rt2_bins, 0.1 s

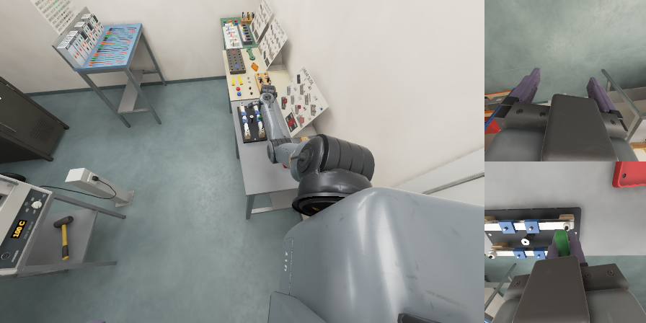R 202 -803 1005, -1 -4 -100, -50 87 -3, 20. L 579 274 1051, 0 0 -100, 0 -100 0, 94. Base. Head -77 60. Camera 175 -65 1755, 11 -49 -87, -98 -22 0

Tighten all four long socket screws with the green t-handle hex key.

0 127 127 128 130 127 122 226 128 128 128 128 128 128 0 128 128 128 128 128
